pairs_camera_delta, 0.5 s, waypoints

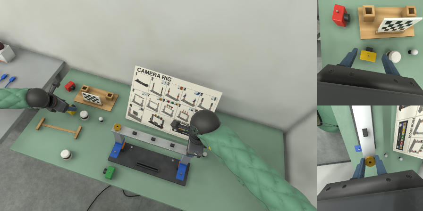R 122 170 788, -8 55 83, 21 -81 55, 28. L -465 -1 1060, 20 14 97, 84 49 -25, 72. Base. Camera 978, 8 -55 -83

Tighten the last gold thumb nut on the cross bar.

R: position x=+0 y=+0 z=+0 rotation rx=-1.7 ry=+11.7 rz=+17.7 grip=-10 | L: position x=+0 y=+0 z=+0 | base forward=+0 left=+0 turn_left=+0.0
